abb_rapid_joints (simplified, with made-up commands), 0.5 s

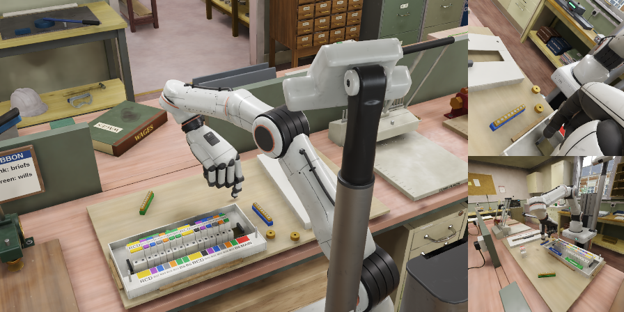R joints -14 39 65 -67 148 110, 590 83 139, 0 -1 -100, -92 -40 1, 42, tips 21 23 177, 21 110 179, 9 61 100, -14 58 88, -31 56 79. Torso joints 424. Base. Camera -524 566 1009, 77 -36 -53, -44 -90 -3
MoveAbsJ [-13.8,39.3,64.9,-66.6,147.5,110.2], v10, fine, tool0;
g_MoveTo 41.5;
Set_thumb [20.9,23.0,176.6];
Set_index [21.4,110.3,178.5];
Set_middle [9.2,61.3,100.4];
Set_ring [-14.0,57.7,87.8];
Set_little [-30.9,55.9,79.4];
Set_torso [424.0];
Set_base [0.0,0.0,0.0];

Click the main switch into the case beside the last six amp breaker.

MoveAbsJ [-13.7,47.8,51.2,-77.5,133.9,87.5], v300, fine, tool0;
g_MoveTo 43.1;
Set_thumb [21.0,22.1,176.6];
Set_index [21.4,110.1,178.5];
Set_middle [9.2,62.3,104.2];
Set_ring [-13.9,57.3,93.0];
Set_little [-30.1,55.6,83.7];
Set_base [-0.1,-0.2,0.0];
